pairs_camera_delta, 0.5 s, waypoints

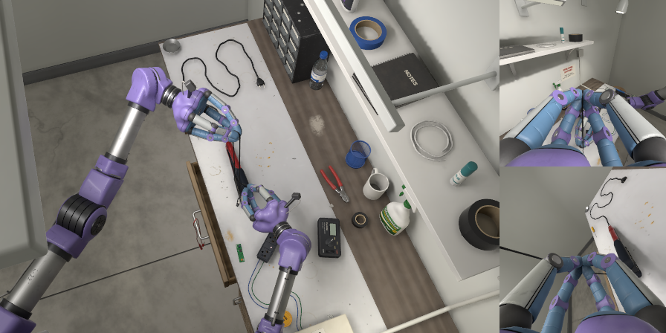R 3 82 1482, -52 -63 58, -11 72 68, 3, tips 0 -12 178, 12 -2 178, -2 11 178, -13 1 178. L -44 -91 1167, 86 51 -2, -21 31 -93, 0, tips 0 10 180, 10 0 180, 1 -10 181, -9 0 182. Camera 2380, 3 -44 -90

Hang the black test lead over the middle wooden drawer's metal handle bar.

R: position x=-1 y=+0 z=+2 grip=-3 thumb thumb_x=-1 thumb_y=+12 thumb_z=-7 index index_x=-18 index_y=+2 index_z=-12 middle middle_x=+2 middle_y=-20 middle_z=-13 ring ring_x=+19 ring_y=-1 ring_z=-12 | L: position x=+0 y=+0 z=-1 rotation rx=+0.0 ry=+0.1 rz=-0.1 grip=-1 thumb thumb_x=+0 thumb_y=-16 thumb_z=-10 index index_x=-24 index_y=-1 index_z=-15 middle middle_x=-1 middle_y=+26 middle_z=-16 ring ring_x=+26 ring_y=+0 ring_z=-16
